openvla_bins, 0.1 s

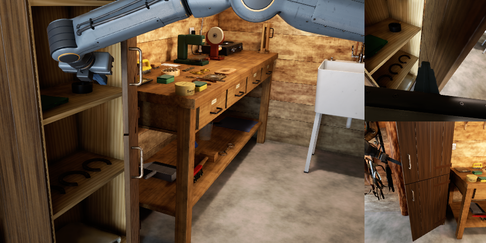R -237 -125 1053, 8 20 98, 99 6 -9, 0. Camera 1306, 3 -95 -32

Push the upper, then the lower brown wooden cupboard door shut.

128 126 133 128 128 128 1
